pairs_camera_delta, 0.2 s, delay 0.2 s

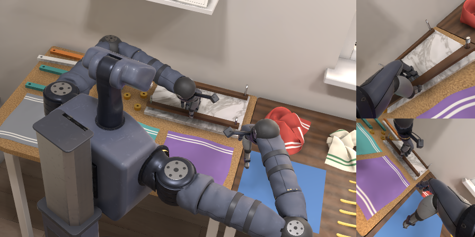R 212 104 1679, -8 72 69, -4 -69 72, 96, tips 15 -12 123, 21 106 124, 4 106 125, -13 107 122, -28 104 102. L 53 -21 1934, -8 73 68, -31 63 -71, 16, tips 16 -31 124, 22 -62 127, 5 -62 125, -12 -62 122, -28 -57 109. Base. Camera 2144, 8 -72 -69

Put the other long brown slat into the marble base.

R: position x=+0 y=+0 z=+0 | L: position x=+0 y=+7 z=+7 grip=-15 thumb thumb_x=+0 thumb_y=-30 thumb_z=-12 index index_x=-2 index_y=+21 index_z=-8 middle middle_x=-1 middle_y=+7 middle_z=-3 ring ring_x=+0 ring_y=+4 ring_z=-1 little little_x=+0 little_y=+0 little_z=+0
